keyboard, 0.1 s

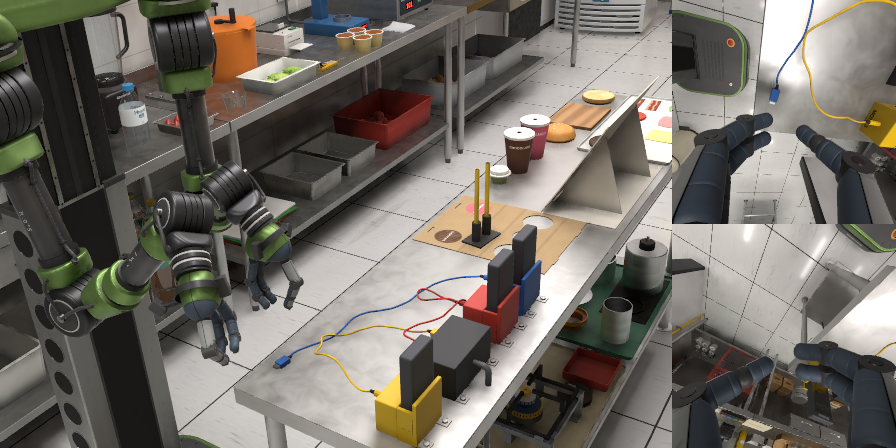R -220 744 982, 26 95 -18, 1 18 98, 20, tips 0 -19 129, 12 18 131, -12 18 131. L -166 812 1246, 7 99 -12, 87 -12 -47, 26, tips 0 22 146, 12 -21 146, -12 -21 146. Base. Camera 965, -3 47 88, 100 7 0

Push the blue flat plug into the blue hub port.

L> f19 w1 i1 e3 j1 x1
